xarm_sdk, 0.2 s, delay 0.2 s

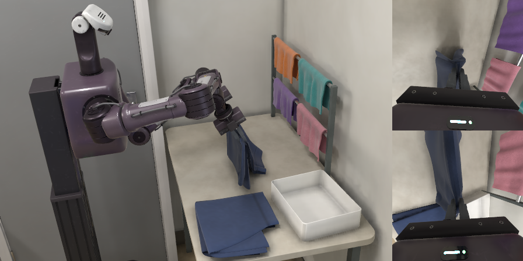R 565 -35 216, 46 -1 -89, 89 -2 46, 7. L 570 175 217, 47 -1 -88, 88 -2 47, 7. Base. Camera 155 -1503 1081, 14 87 -47, 98 -20 -7
right.set_servo_cartesian([565.1, -34.8, 216.3, 152.3, 0.0, 88.8])
right.set_gripper_position(55)
left.set_servo_cartesian([570.1, 174.6, 217.2, 152.0, 0.0, 88.9])
left.set_gripper_position(51)
base.move(0.0, 0.0, 0.0)

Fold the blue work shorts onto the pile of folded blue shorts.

right.set_servo_cartesian([564.3, -35.1, 249.8, 147.7, 0.1, 88.9])
right.set_gripper_position(48)
left.set_servo_cartesian([569.2, 175.5, 250.3, 147.3, -0.1, 88.9])
left.set_gripper_position(0)
base.move(0.0, 0.1, 0.0)
